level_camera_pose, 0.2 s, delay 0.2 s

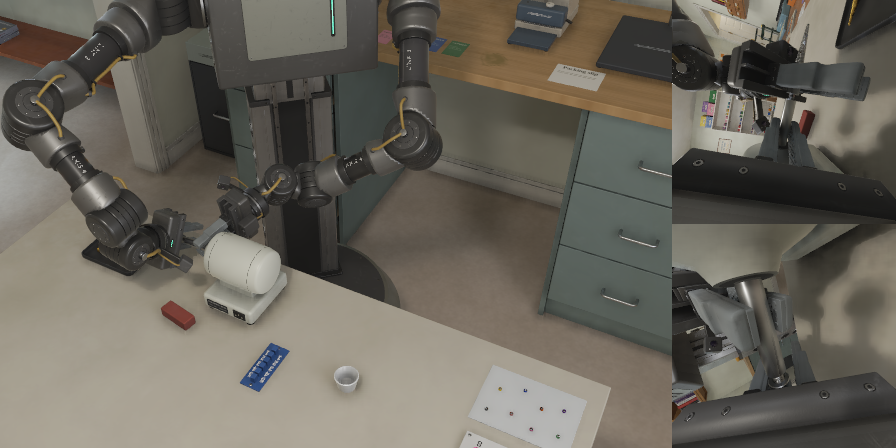R -327 1012 1147, 42 53 74, -26 85 -46, 21. L -297 981 1074, -69 17 -70, 9 99 15, 14. Base. Camera 1876, -2 66 76, 100 3 0
R418753537542553574474585454021 L426745519431517430509599515014 B500500500

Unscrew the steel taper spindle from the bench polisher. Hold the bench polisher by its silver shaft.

R416748533543547577477588459021 L426745518431517430509599515000
